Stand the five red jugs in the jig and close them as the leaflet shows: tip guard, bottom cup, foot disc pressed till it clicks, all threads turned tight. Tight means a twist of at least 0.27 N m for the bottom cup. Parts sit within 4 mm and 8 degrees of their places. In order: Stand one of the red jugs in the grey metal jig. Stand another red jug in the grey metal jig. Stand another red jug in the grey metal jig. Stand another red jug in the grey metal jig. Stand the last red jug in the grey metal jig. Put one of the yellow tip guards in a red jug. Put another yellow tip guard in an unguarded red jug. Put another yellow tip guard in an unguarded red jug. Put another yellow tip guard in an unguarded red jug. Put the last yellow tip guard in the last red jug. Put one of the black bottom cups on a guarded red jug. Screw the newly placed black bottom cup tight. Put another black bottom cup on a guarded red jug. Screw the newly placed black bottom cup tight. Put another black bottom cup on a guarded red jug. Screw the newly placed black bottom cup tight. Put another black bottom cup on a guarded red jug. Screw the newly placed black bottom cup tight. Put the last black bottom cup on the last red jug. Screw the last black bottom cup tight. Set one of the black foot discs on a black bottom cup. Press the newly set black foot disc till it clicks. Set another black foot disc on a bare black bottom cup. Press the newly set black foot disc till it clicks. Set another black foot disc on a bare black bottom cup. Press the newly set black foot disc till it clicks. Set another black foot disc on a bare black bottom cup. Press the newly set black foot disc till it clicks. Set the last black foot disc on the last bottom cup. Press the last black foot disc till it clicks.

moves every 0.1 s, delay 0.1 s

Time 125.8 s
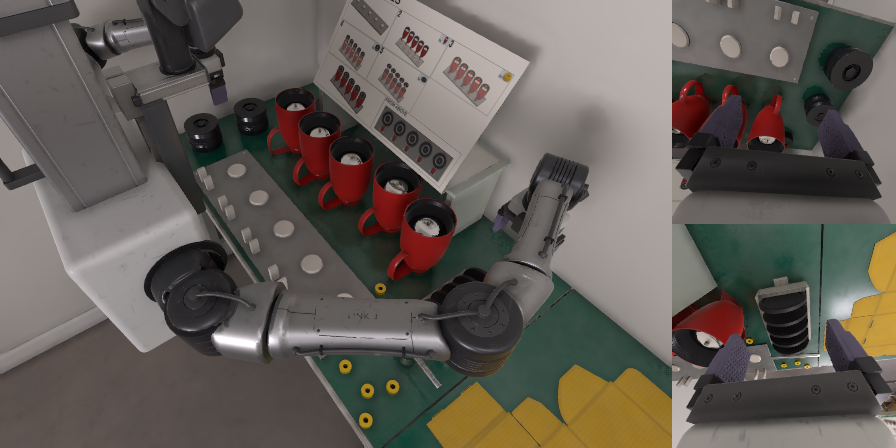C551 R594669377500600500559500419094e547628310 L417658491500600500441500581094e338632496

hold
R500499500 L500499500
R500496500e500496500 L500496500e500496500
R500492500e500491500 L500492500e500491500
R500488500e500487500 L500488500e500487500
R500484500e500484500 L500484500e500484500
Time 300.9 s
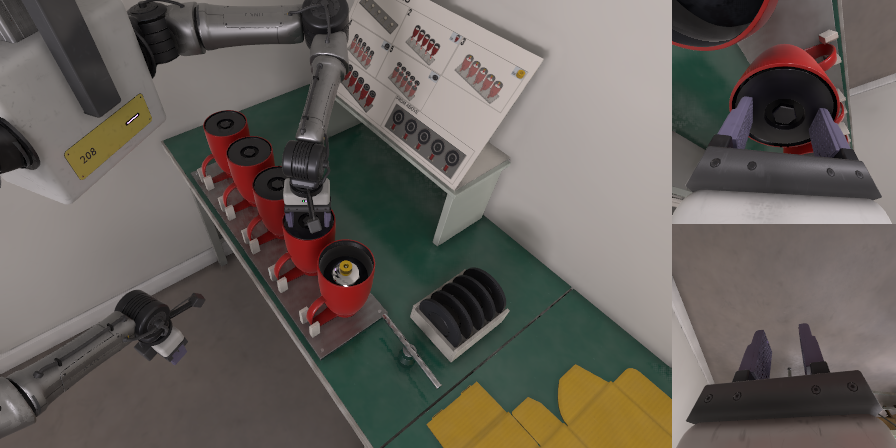C551 R408724340500600500585500447036e369642278 L485682401500600500400500500071e493605476

hold
hold
L499504503
L498498503
L499489502
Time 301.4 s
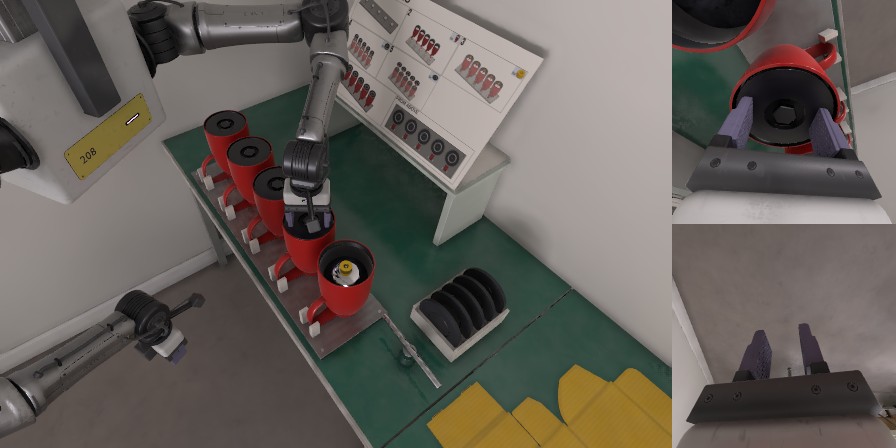C551 R408724340500600500585500447036e369642278 L484682402500600500400500502071e493603476

L500479500500502500500
L501480500
L500487500
L500494500
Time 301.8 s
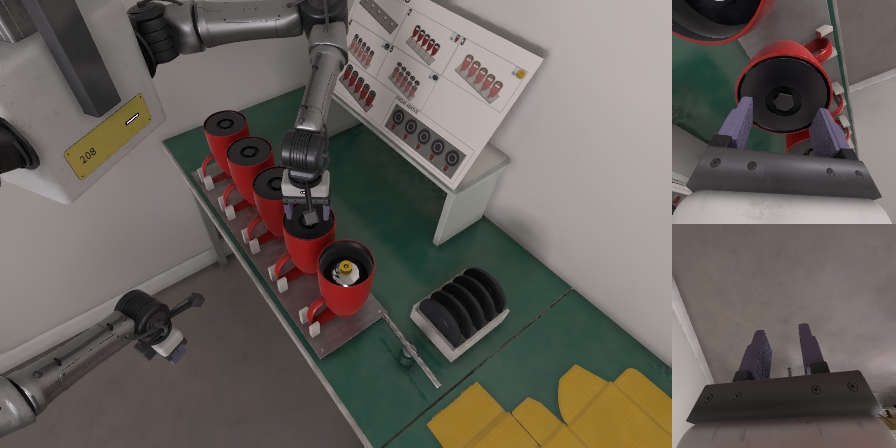C551 R408724340500600500585500447036e369642278 L484676402500600500400500503071e493600478

hold
L500500500
hold
B501500501
B504498507
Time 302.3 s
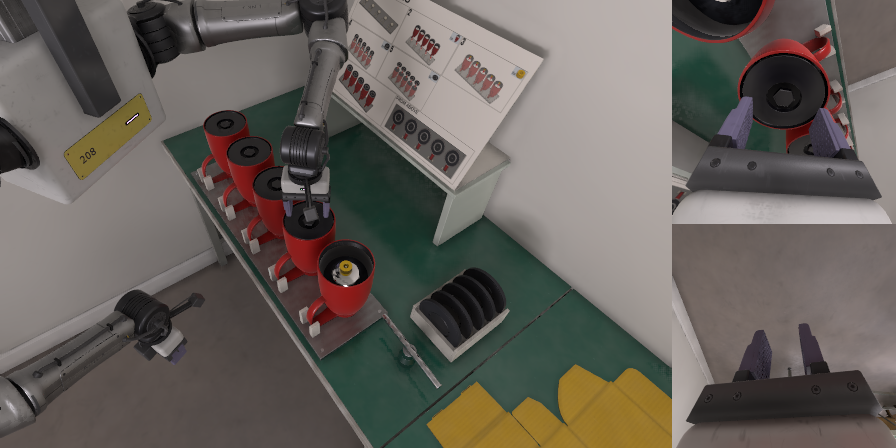C551 R408724340500600500585500447036e369642278 L484674402500600500400500503071e493599478

B509494519
B516490533
B523486546
B528481557
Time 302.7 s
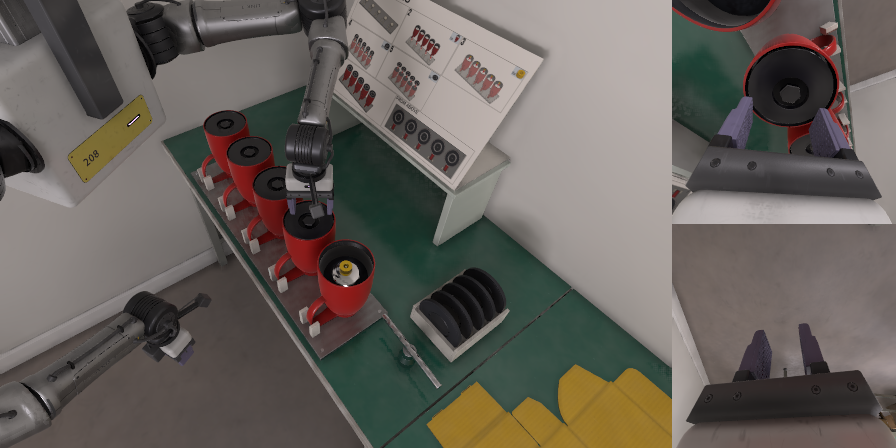C551 R414724339500600500587500452036e378642275 L487674405500600500400500498071e492599481

B531477566
B533473572
B533470575
B532468576
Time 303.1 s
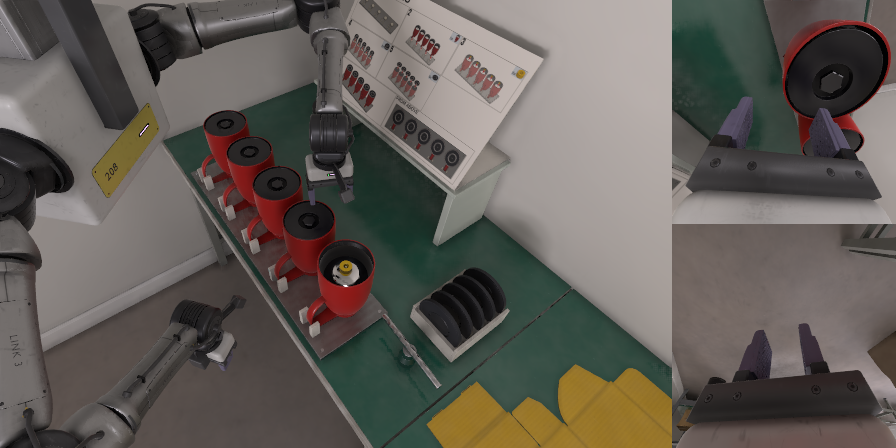C551 R442724335500600500596500472036e425642265 L498674416500600500403500477071e486599492

B530468574
B526469569
B520471561
B515474552
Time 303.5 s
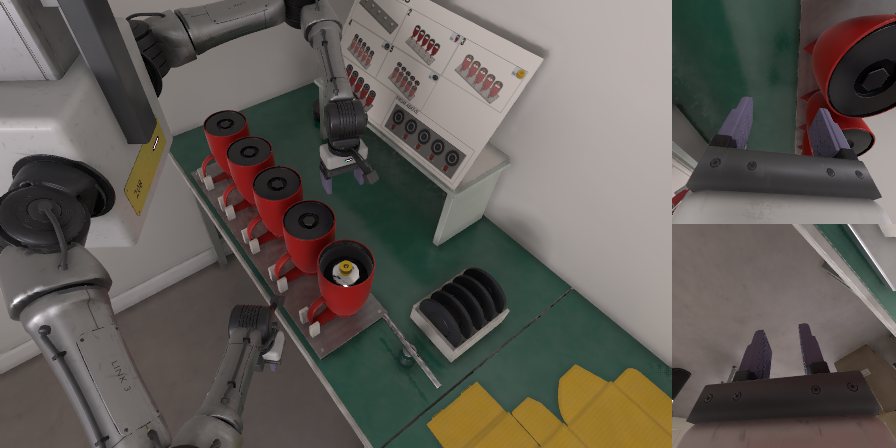C551 R466724335500600500600500493036e463642262 L505674426500600500410500457071e475599497

B512480540
B508486528
B503493513
hold
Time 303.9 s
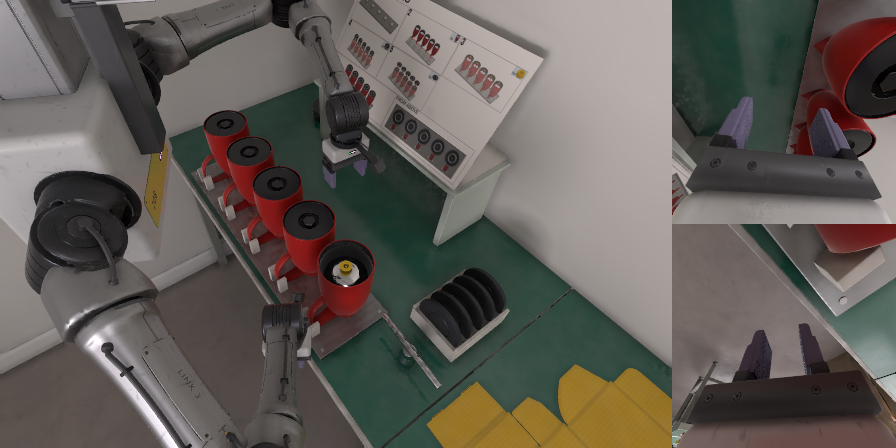C551 R477724336500600500600500503036e477642263 L505674430500600500415500448071e470599498

hold
hold
hold
hold
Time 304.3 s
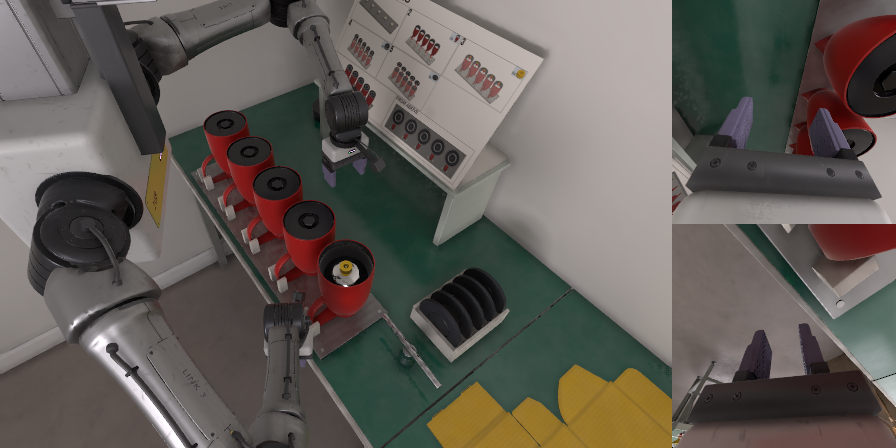C551 R477724336500600500600500503036e478642263 L505674430500600500415500447071e470599498

hold
hold
L499499506500493500500
L496497513500485499500
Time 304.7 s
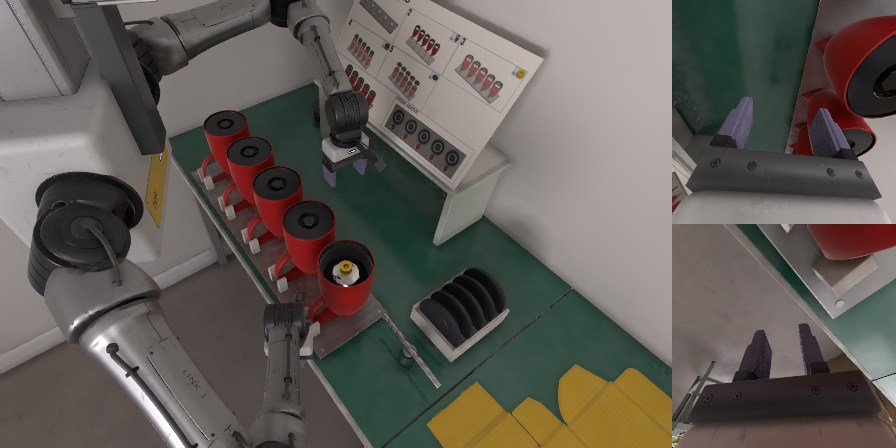C551 R476724336500600500600500503036e478642263 L505674430500600500416500446071e469599499

L492495526499473498500
L489493536499461498500
L488492542499454498500e467495533
L487492543498452498500e463495533
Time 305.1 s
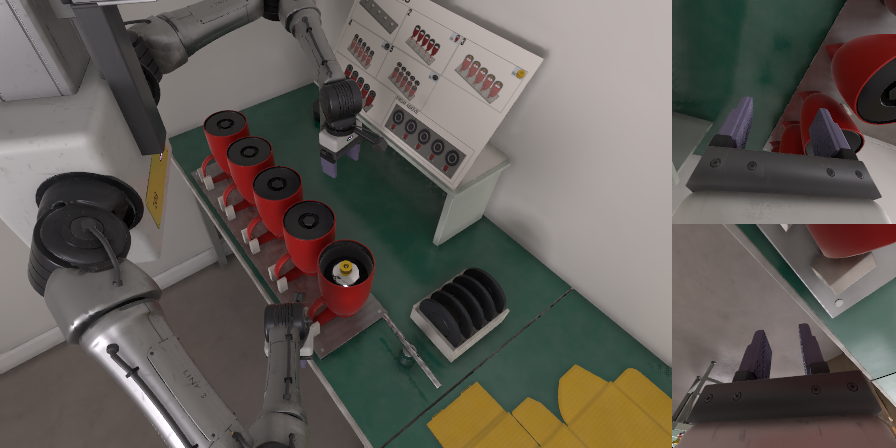C551 R476724336500600500600500503036e478642263 L501672442503600500448501414071e459598510

L487491544497451497500e460496531
L487491544497451498460
L487491544497451498460
L487492544496451498460
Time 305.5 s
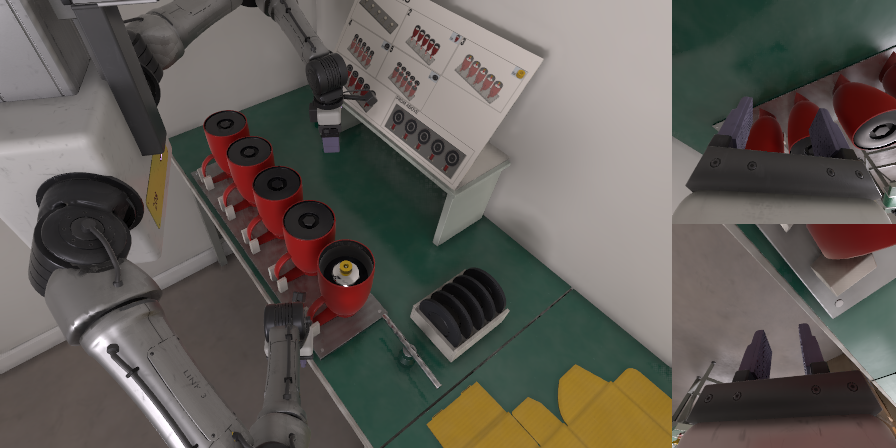C551 R476724336500600500600500503036e478642263 L495668461507600498518497402071e440598523

L487491544495451498500
L487491544495451499463e456504518
L487491544495451499500e456503515
L488492544494451499500
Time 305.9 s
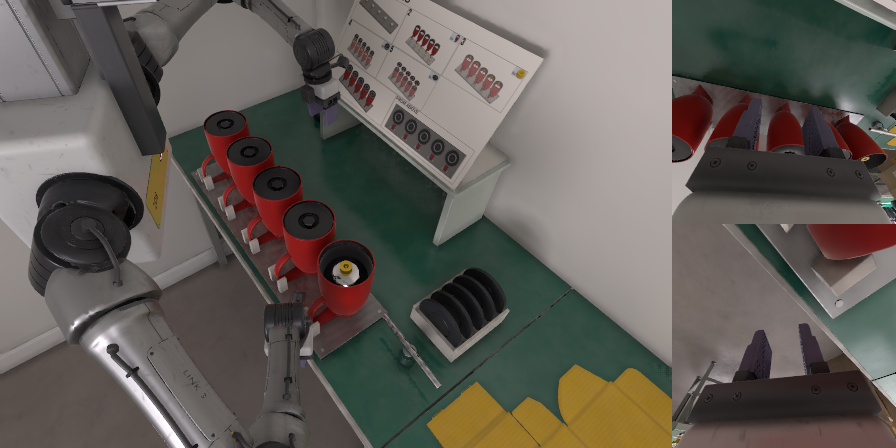C551 R476724336500600500600500503036e478642263 L490664477511599498573491432047e425600530

L487492544493451498500
L487491544493451498500
L489492544493451499500
L491493545492451499500
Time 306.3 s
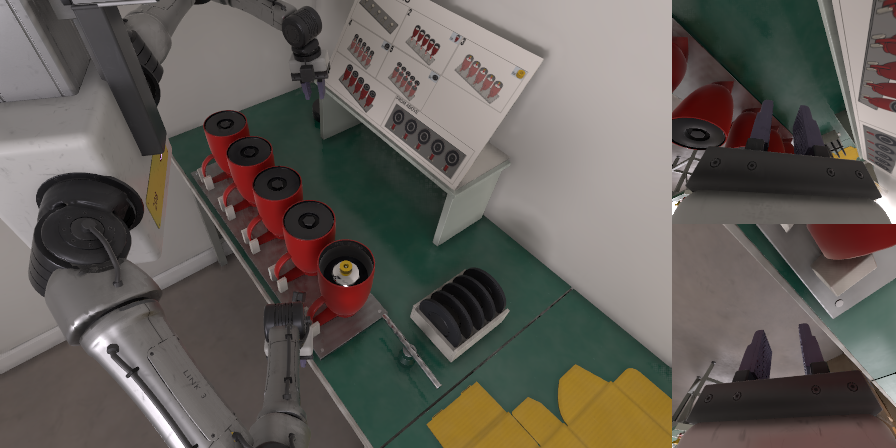C551 R476724336500600500600500503036e478642263 L484660499516599497598485508028e402605535

L492494546491452499500
L493495546491452499500
L496496546491452500500
L498497546490452500500
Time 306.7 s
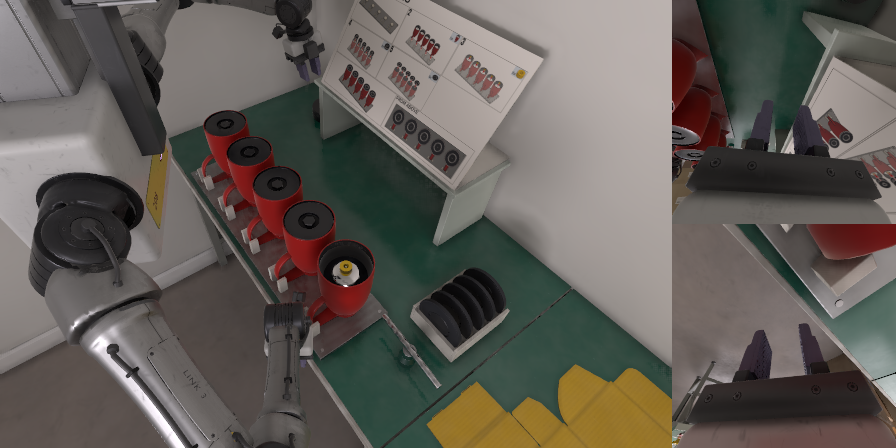C551 R476724336500600500600500503036e478642263 L481658518520598496568489573028e391608535

L498498546489452499500
L497497547489452499500
L496497547489452499500
L497497546488452499500
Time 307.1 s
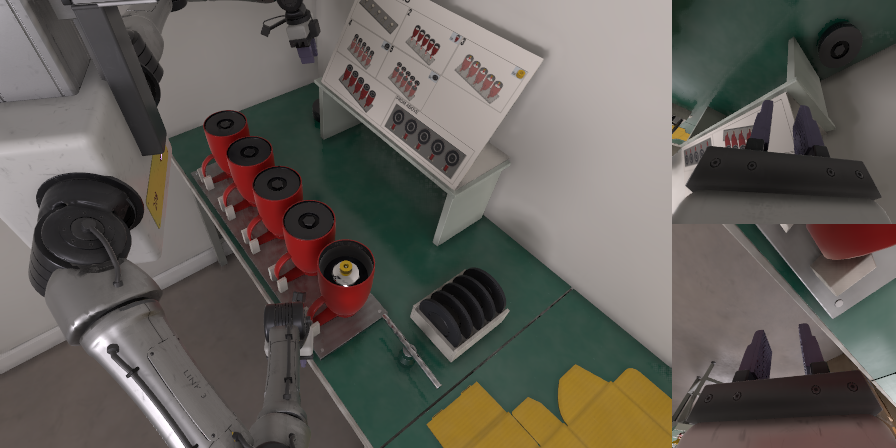C551 R476724336500600500600500503036e478642263 L479657538524597495504504600028e387609535

L498500544488453500500
L499503541487453500500
L500510536487453500500
L501518529486453500500
